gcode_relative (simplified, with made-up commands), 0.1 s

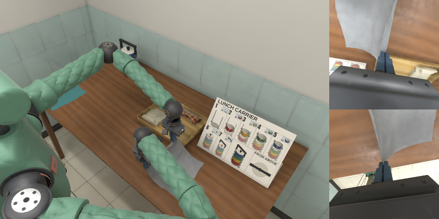R 522 -43 886, 0 0 -100, 37 -93 0, 2. L 711 33 902, 0 0 -100, -37 93 0, 2. Base. Camera 275 -745 1931, 33 66 -68, 89 -45 -1

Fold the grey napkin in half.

T1 G91 G1 X0.9 Y-1.4 Z0.0 A0.2 B-0.1 C0.0 S3.9
T2 G91 G1 X0.6 Y-1.1 Z-0.2 A0.1 B0.2 C0.3 S3.6
